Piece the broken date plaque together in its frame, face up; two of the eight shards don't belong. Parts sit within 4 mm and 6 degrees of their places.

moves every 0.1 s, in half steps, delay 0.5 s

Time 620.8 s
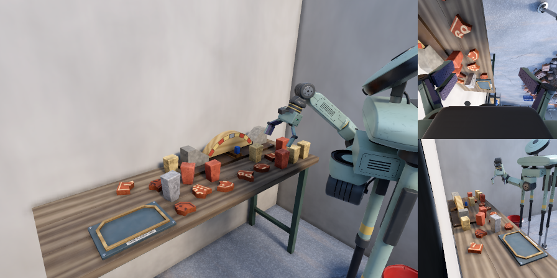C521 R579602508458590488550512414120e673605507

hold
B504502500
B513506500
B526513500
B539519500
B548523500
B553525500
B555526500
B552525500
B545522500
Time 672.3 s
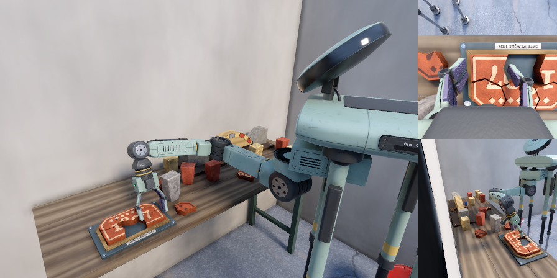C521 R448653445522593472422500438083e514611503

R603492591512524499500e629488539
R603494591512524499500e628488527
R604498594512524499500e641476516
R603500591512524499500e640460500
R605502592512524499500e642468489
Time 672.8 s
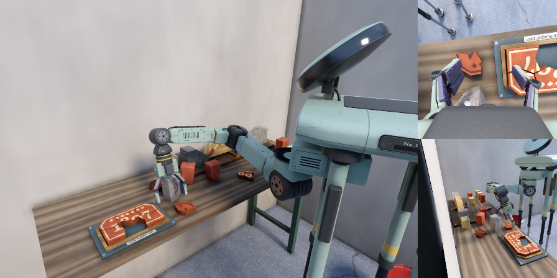C521 R467644462517596477413503450098e536600516

R603502591511524501500e632490482
R602504593511524501500e629506476
R601506590511524501500e622508467
R603510591510524503500e619516459
R604514594510524503500e611516453
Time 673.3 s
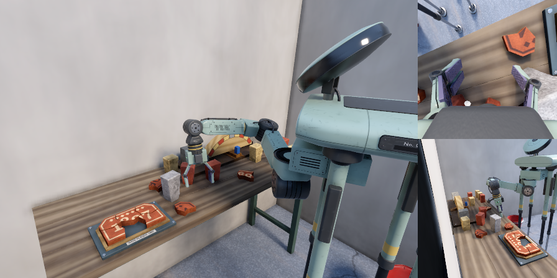C521 R494643487511598484404506472098e573595523

R604518594512524504500e600520449
R598520588512524504500e586520449
R591526580509522505500e574524451
R579530569507520504500
R553532549506514501500
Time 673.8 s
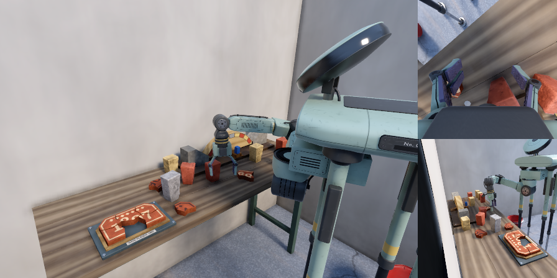C521 R521645511506599491400505494098e608596516

R528528528
R509518509
R501508503500502500500
R498500499
R498498499500500500500
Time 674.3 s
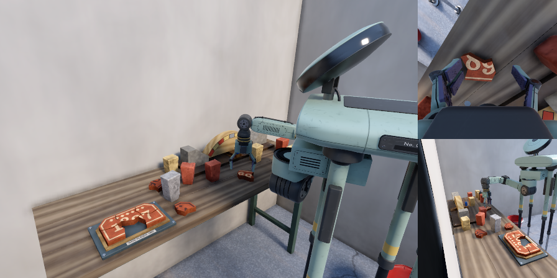C521 R547651533500600498401500516098e630602502

R500500500
R500506500
R500512500
R500516500
R500516500500502500493
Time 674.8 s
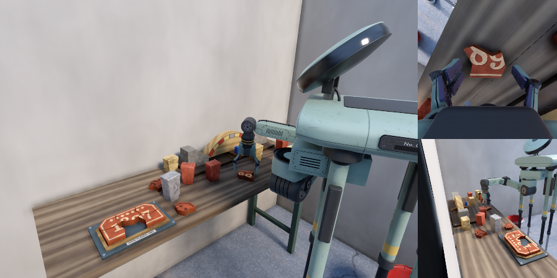C521 R550655537500600500402500519098e633605501

R500514500
R500508500
hold
hold
R500500500500500500481
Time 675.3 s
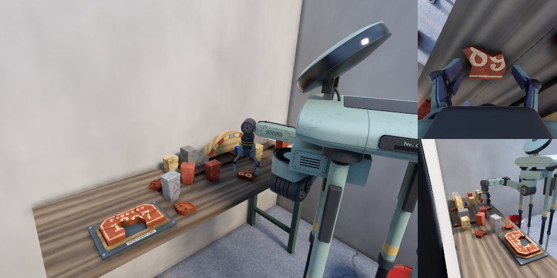C521 R550657537500600500402500519098e633606501

hold
hold
hold
hold
hold
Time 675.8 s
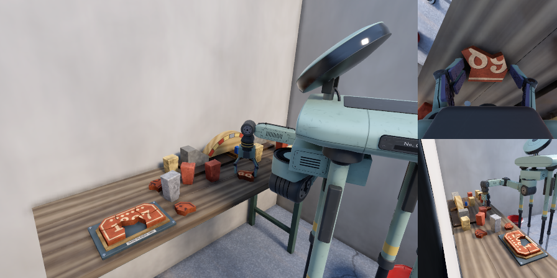C521 R551659537500600500402500520091e633607501

hold
hold
R492496489500504500500
R482492474500512500500e496486503
R466488450500524500500e489480508
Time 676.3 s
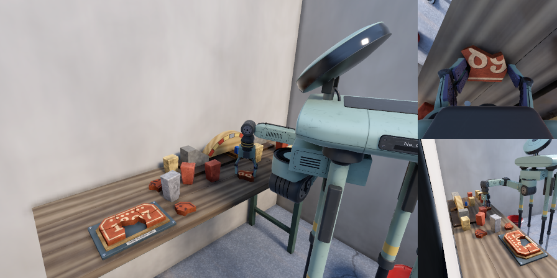C521 R551659537500600500402500520082e633607501

R450486428500534500500e481478515
R434482411500544500500e466474525
R423480398500550500500e450466534
R418482395500552500500e435460540
R412484392497556501500e417456544
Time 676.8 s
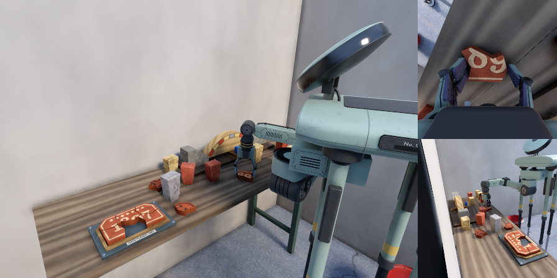C521 R549658535500600500403500524082e632606501

R409484395497556501500e401450545
R408484401499556502500e386446539
R404486404499556502500e377444532
R401486404499556502500e364452525
R397484404499556502500e351480525
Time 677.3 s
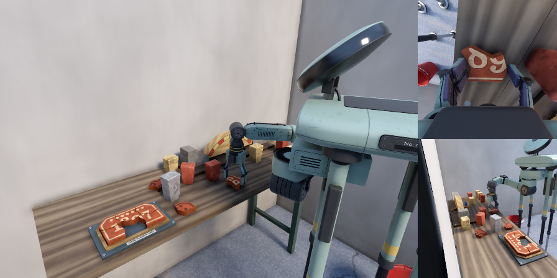C521 R531654511500600501420500560082e622598508

R397486409499554502500e346510520
R394488414499556502500e346508504
R389488414499558502500e346506488
R388486417499556502500e352508476
R385488418499556502500e359496459
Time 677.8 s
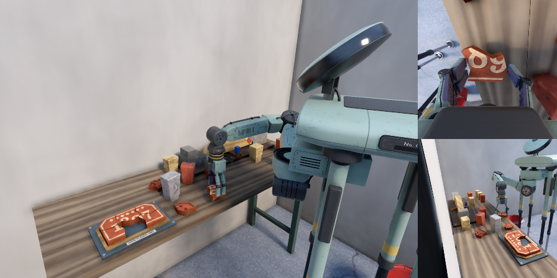C521 R507651484500600501461500592082e590584518

R386490425501556503500e370494447
R383490426501556503500e374512442
R383494431499554502500
R384496436499554502500
R392498443501548503500
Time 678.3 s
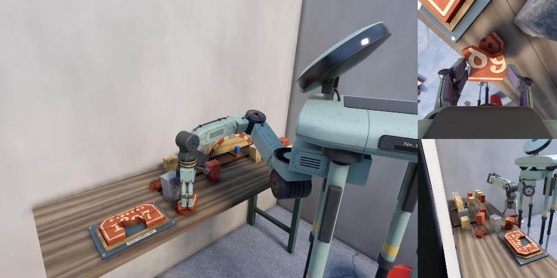C521 R478647460501600500512500599082e548585517

R409502454501540503500
R435506470500530504500e455502453
R458508485500518504500e477502474
R481506497e489500487
R495502502500502500500
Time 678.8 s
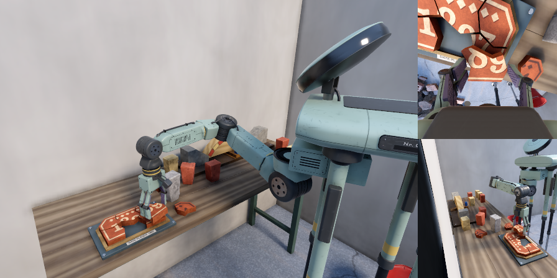C521 R448646440501600500559499581082e516586499

R499498502
hold
hold
R499504502
R500508500
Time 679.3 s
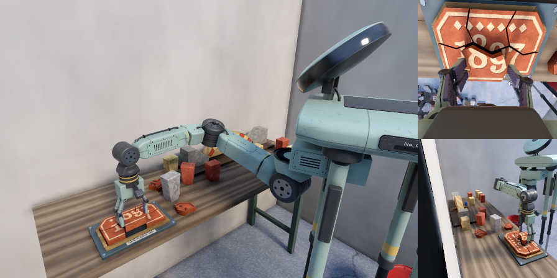C521 R433648432500600500576500565082e504587488

R500514500500502500500
R500516500
R500518500
R500520500
R500516500
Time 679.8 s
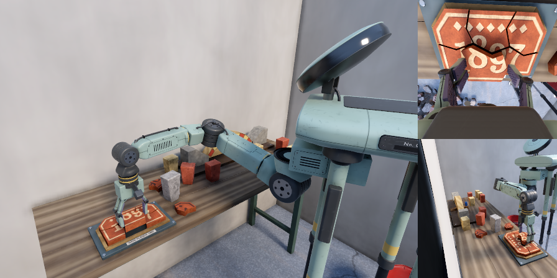C521 R433648433500600500576500565082e504587488

R500512500
hold
hold
hold
R500500500500500500510
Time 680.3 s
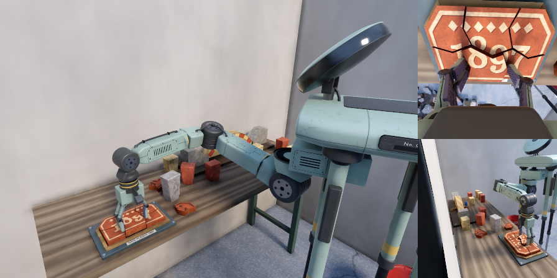C521 R433653433500600500577500564082e503590488

R500500500500500500509
hold
hold
R502494501499500502500
R508484502500500504500
R520468501500500509500e525474518
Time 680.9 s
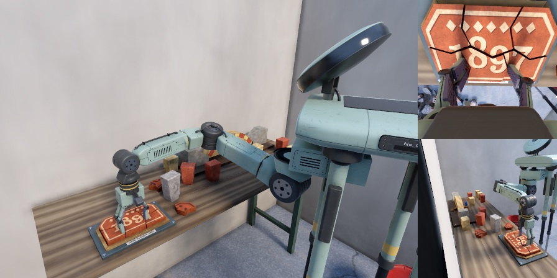C521 R433655433500600500577500564083e503591489

R535450498500500513500e541460529
R552434500499500520519e553474544
R565418501499500527500e567480554
R565422501499500527500e566490551
R559434500499500522500e551504541
